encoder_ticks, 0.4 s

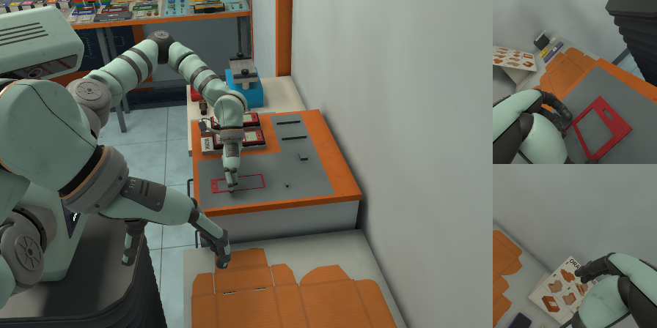R joints 27 116 28 102 150 -115 67, 364 -375 1307, 0 0 -100, 100 0 0, 81, tips 13 -10 103, 18 89 104, 3 90 105. L joints 75 84 -81 118 -74 52 117, 396 209 924, -6 0 -100, -10 99 0, 37, tips 13 -5 95, 13 -73 96, 6 -37 62. Torso joints 240. Base. Camera 447 -695 1666, 0 80 -60, 100 -2 -4
2358,3368,2366,3207,3749,745,2810,81,13,-10,103,18,89,104,3,90,105,2901,3006,1132,3395,1203,2636,3377,37,13,-5,95,13,-73,96,6,-37,62,240,0,0,2048

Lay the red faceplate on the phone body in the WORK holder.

2355,3371,2365,3206,3749,749,2806,81,13,-10,103,18,89,104,3,90,105,2896,3001,1130,3390,1200,2631,3376,37,13,-5,95,13,-74,95,6,-37,62,240,0,0,2048
